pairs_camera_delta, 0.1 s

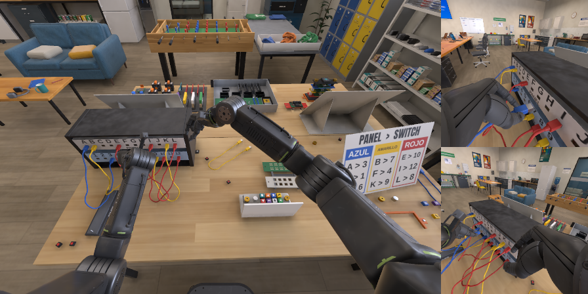R -112 -41 622, -50 74 45, -46 -67 59, 11, tips 13 23 104, 13 56 105, 5 36 62, -8 34 56, -18 33 50. L -337 29 691, -2 0 100, 100 -2 2, 3, tips 13 -28 104, 13 -49 106, 6 -38 52, -9 -36 47, -18 -35 42. Base. Head 0 48. Camera 742, 0 -67 -75

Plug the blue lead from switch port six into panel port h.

R: position x=+0 y=+0 z=+0 grip=+1 thumb thumb_x=+0 thumb_y=+0 thumb_z=+0 index index_x=+0 index_y=-1 index_z=+0 middle middle_x=+0 middle_y=+0 middle_z=+0 ring ring_x=+0 ring_y=+0 ring_z=+0 little little_x=+0 little_y=+0 little_z=+0 | L: position x=-1 y=-1 z=+3 rotation rx=-0.3 ry=-0.1 rz=+0.0 grip=-3 thumb thumb_x=+2 thumb_y=-11 thumb_z=-4 index index_x=+2 index_y=+12 index_z=-4 middle middle_x=+0 middle_y=+1 middle_z=+1 ring ring_x=+0 ring_y=+0 ring_z=+0 little little_x=+0 little_y=+0 little_z=+0 | base forward=+0 left=+0 turn_left=+0.0
